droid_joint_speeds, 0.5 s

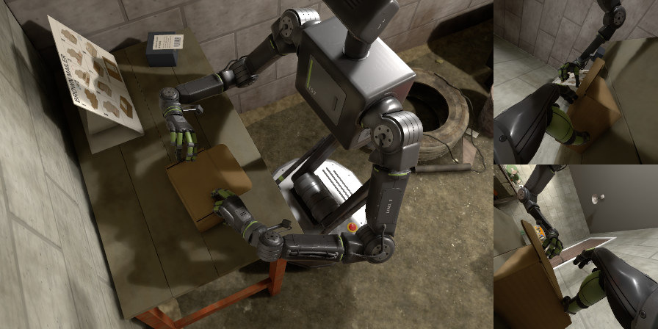R joints 22 25 -8 84 117 -74 -108, 501 -124 917, 46 76 -47, -29 62 73, 69, tips 14 5 122, 24 89 125, 6 89 125, -10 40 66, -21 39 59. L joints 23 33 -28 97 103 -53 -87, 474 62 865, 39 -57 -73, 10 81 -58, 71, tips 15 -4 125, 24 -91 125, 6 -89 125, -10 -40 66, -22 -39 60. Torso joints 395. Base. Camera 618 535 1995, -22 -44 -87, -87 49 -2

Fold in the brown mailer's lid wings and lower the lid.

[-0.04, 0.19, -0.04, 0.32, -0.01, 0.14, 0.39, 0.16, -0.003, 0.004, 0.001, 0.000, 0.000, 0.000, 0.000, 0.000, 0.000, 0.000, 0.000, 0.000, 0.000, 0.000, 0.000, 0.00, 0.00, 0.00, 0.01, 0.00, 0.00, 0.00, 0.42, 0.000, 0.000, 0.000, 0.000, 0.004, 0.000, 0.000, 0.000, 0.000, 0.000, 0.000, 0.000, 0.000, 0.000, 0.000, 0.000, 0.000, 0.000, 0.000]
